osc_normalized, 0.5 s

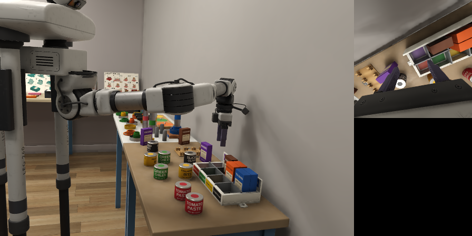R 758 214 136, -1 -1 -100, 8 -100 1, 73. Base. Camera 621 -958 452, -4 98 -20, 100 6 6

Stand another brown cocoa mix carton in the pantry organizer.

[-0.289, 0.678, -0.010, -0.003, -0.006, -0.397, -0.33, 0.000, 0.000, 0.000]
